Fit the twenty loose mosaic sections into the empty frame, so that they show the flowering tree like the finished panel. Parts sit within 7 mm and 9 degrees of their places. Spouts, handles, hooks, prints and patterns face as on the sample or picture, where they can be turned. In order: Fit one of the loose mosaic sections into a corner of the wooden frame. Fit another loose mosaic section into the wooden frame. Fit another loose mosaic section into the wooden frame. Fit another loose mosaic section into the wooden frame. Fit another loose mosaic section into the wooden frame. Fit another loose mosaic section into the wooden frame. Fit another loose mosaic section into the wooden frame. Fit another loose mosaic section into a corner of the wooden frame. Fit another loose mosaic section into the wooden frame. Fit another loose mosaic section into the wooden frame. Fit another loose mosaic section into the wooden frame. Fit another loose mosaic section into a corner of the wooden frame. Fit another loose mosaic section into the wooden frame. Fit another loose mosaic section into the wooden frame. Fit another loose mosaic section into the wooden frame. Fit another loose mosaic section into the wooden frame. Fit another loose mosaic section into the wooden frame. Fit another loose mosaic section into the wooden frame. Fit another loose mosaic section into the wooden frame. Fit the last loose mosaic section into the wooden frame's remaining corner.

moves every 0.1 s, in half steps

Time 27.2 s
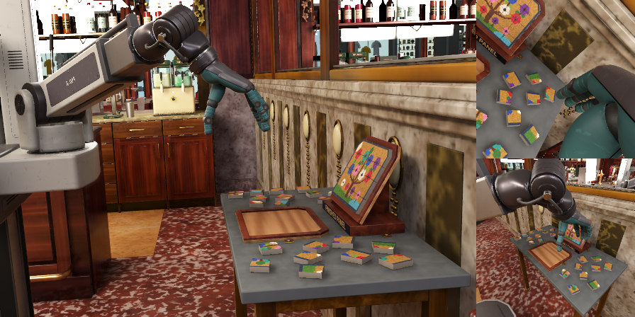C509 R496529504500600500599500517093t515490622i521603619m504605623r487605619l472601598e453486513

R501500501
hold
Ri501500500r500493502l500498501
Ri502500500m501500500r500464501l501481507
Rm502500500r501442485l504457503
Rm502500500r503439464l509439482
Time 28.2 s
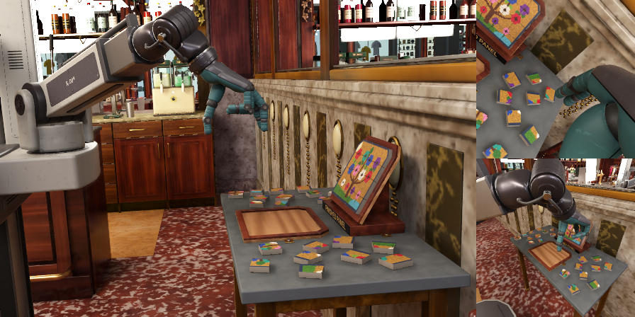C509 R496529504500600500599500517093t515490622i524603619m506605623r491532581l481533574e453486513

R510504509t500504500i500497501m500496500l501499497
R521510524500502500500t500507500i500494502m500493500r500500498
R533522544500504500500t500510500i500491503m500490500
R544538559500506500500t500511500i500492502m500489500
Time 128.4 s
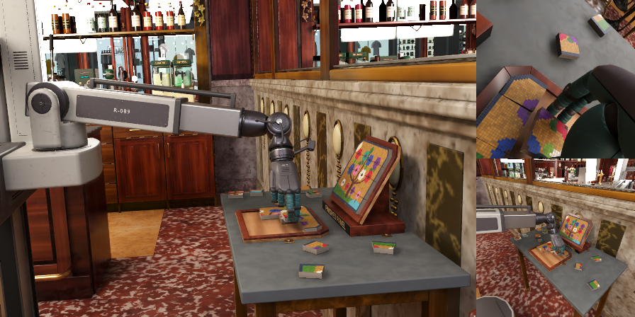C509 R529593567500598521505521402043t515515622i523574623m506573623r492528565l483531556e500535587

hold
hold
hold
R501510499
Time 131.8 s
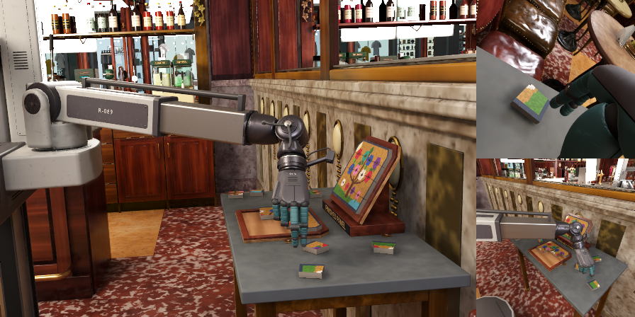C509 R528588503500600503486503401065t515508622i523587623m506588623r492531578l482532570e506535541

R498502455
R500500479497502500500
hold
hold
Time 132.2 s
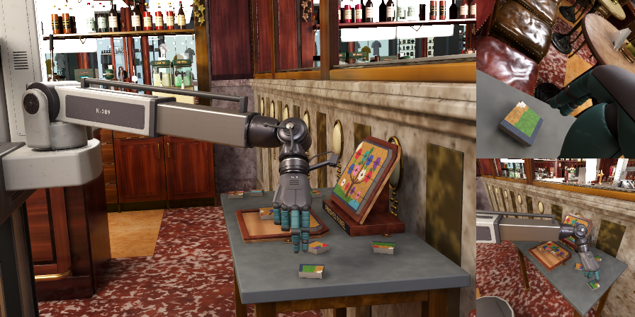C509 R528588497500600501484501401065t515508622i523587623m506588623r492531578l482532570e507535536

R500500500
R501502499t500502500m500498500
R511518485499504499500t500505500i500497500m500495500
R521534473500508500500
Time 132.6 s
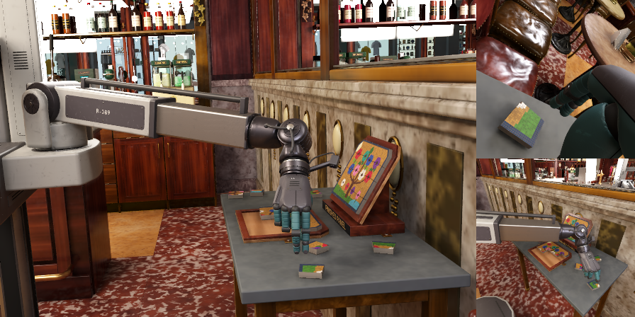C509 R528590496500600500483500401062t515509622i523586623m506586623r492531578l482532570e508537536

R523546472500508500500t500504500i500497500m500495500
R517550481500506500500i500497500m500495500
R508540491i500497500m500495500
R503524500t500502500m500495500
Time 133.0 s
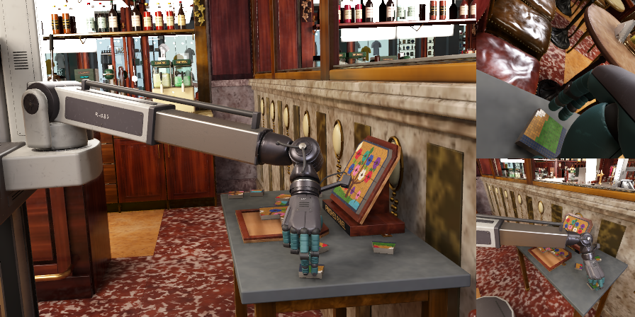C509 R532599491500600500479500402052t515513622i523582623m506579623r492531578l482532570e513545531

R500510503t500503500i500497500m500495500
Rt500503500m500495500
Rt500503500i500498500m500495500
Rt500503500i500497500m500495500
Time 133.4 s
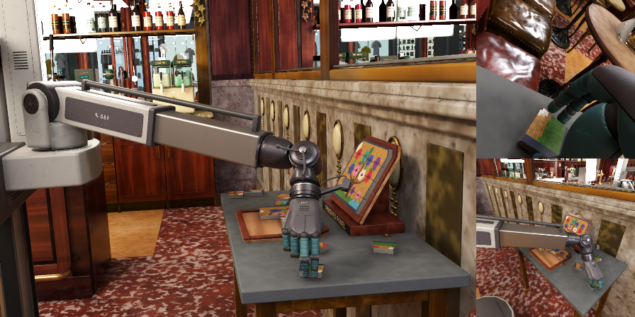C509 R532601491500600500479500402045t515516622i523580623m506574623r492531578l482532570e513546531

Rm500497500
Rt500498500m501500500
Ri500495500
Ri500494500
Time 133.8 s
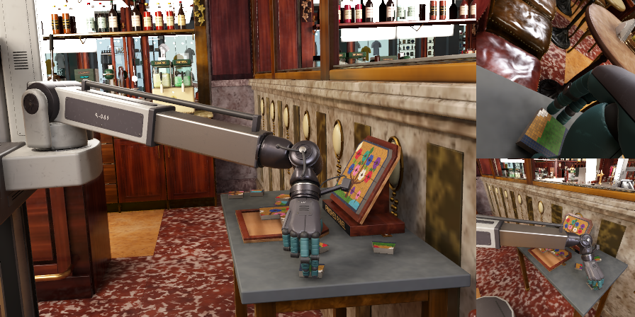C509 R532601491500600500479500402045t515515622i523576623m507573623r492531578l482532570e513546531

Ri500493500
Ri500493500
Rt500503499i500497499m500498499
Rt501512498i500496499m499495498r500500498l500500499
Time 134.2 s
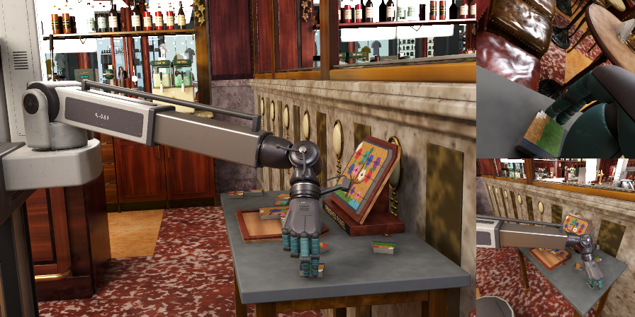C509 R532601491500600500479500402043t515514622i524570623m507573623r492531578l482532570e513546531

Rt501519496i499493498m499492497r500499496l501499497
Rt502521495i499489498m499491497l502499496
R500500500t502520496m500491498r500499496l502499496
Rt502519496r500499496l502500496
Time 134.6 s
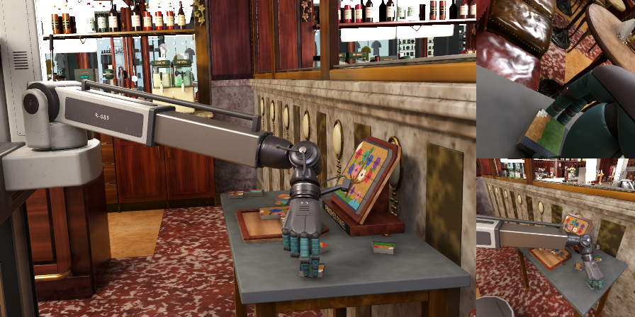C509 R532601491500600500479500402039t515517622i524571623m506571622r492530575l483531566e513546531

Rr500499496l501499496
Rr500499496l501499496
Rr500499496l500499496
R501496501r500499496
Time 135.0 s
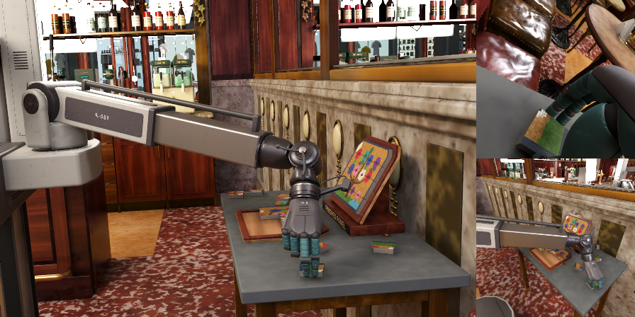C509 R532601491500600500479500402039t515517622i524571623m507570623r492529570l484530561e513546531

R502480504r500499496
R499462513r500499496l500501499
R489460544500498500500
R480470582500494500500
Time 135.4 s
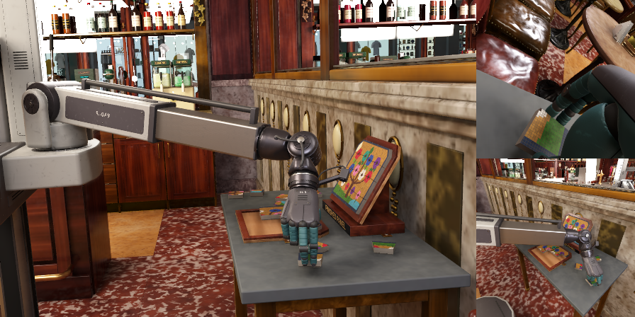C509 R531595496500600500479500402039t515517622i524571623m507571623r492528567l483530558e511541535

R471484609500492500500r500500497l500501499
R469494623503492500500
R468498628503492500500
R468500630503492500500
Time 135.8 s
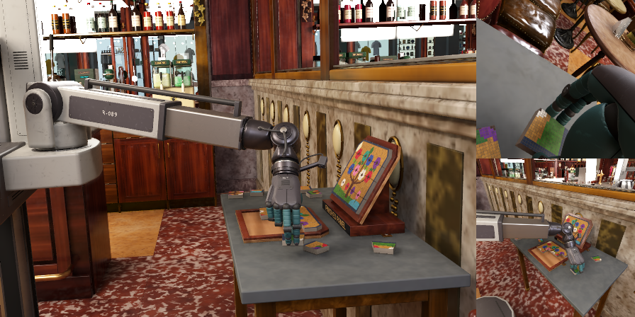C509 R525593517500600501485501401039t515517622i524571623m507571623r492528565l483531557e502539557

R468500630504492501500
R470500629504492501500
R470500629503492500500
R468500630503492500500
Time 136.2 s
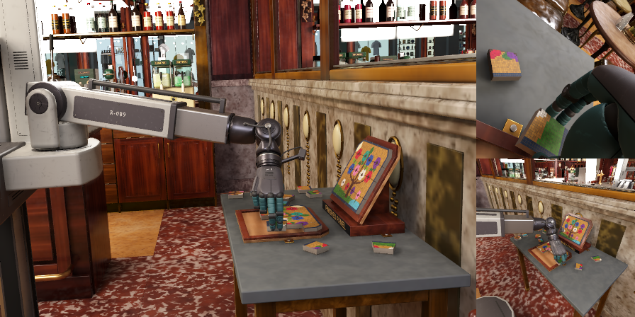C509 R518593545501600502491502400039t515517622i524571623m507571623r492528565l483531557e492538580

R468500630504492501500
R470502629504492501500
R470502629504492501500
R469502626504492501500
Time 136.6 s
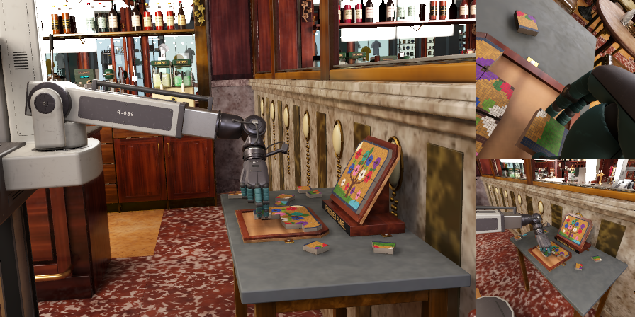C509 R510593576501600504497504400039t515517622i524571623m507570623r492528565l483531557e483537602

R472504615503492503500
R475508602501494501500
R481508577503496500500
R490504553
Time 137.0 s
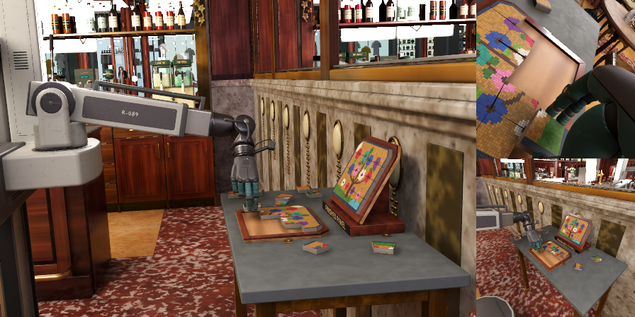C509 R504594597500600504502504400039t515517622i524571623m507570623r492528565l483531557e476538619

R497500527
R500500508501498501500
hold
hold
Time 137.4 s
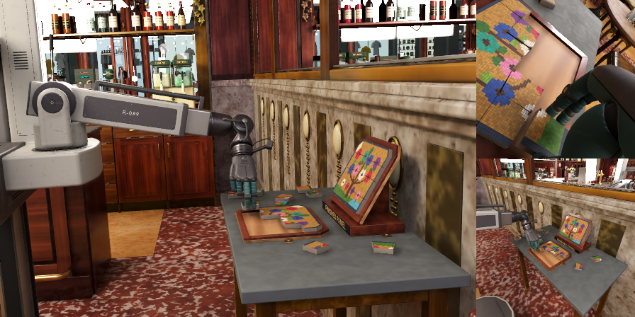C509 R503594601500600505503505400039t515517622i524571623m507570623r492528565l483531557e475538622

hold
hold
R503510497500500503500
R501522496
R501522499500500503500
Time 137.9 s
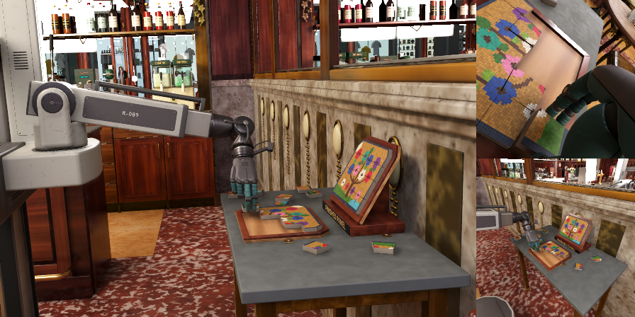C509 R504596601499600505503505400039t515517622i524571623m507570623r492528565l483531557e476540622

R501514501
R503508503
R503504503
hold
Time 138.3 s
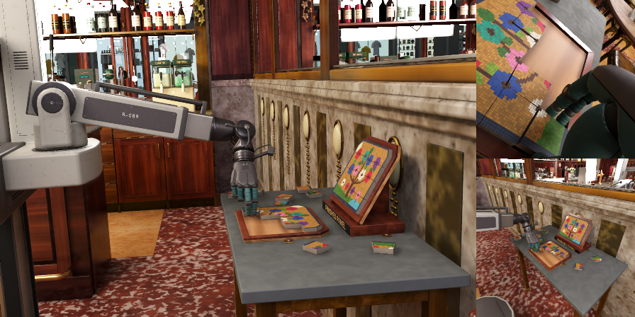C509 R504599601498600505503505400039t515517622i524571623m507570623r492528565l483531557e477542622

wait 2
R500500500t501510498i499494499m500495498
R500502500t500499500i500499500m500499500r500499500
Ri500501500m500501500r500499500
Ri500501500m500501500r500501500
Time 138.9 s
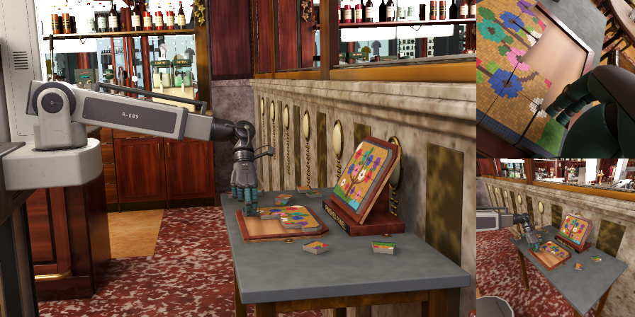C509 R504599601498600505503505400042t515515622i524571623m507571623r492527565l483531557e476542622

Rt500500499i500501500m500502500r500501500
R501498501t500499500i500501500
R501482501t500495500i500505500m500505500
R500464506t500493500i500511500m500511500r500500504l499501504
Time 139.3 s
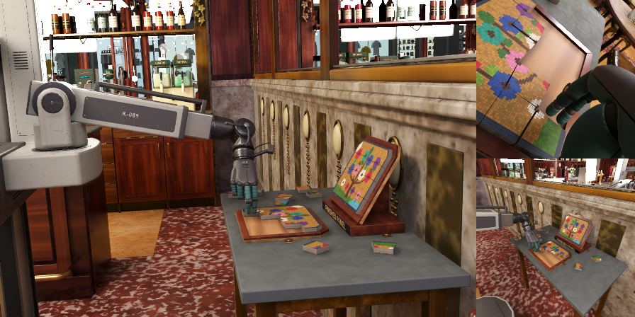C509 R504596602498600505503505400048t515512622i524575623m507575623r492528565l483531557e476541623

R494454527499502501500t500491500i500513500m500513500r499502509l499500506
R487456556t500491500i500512500m500513500l500500510
R482470586499502499500t500493500i500509499m500510500r499502508l500501507
R478488604499504499500t500497500r500502505l500501506
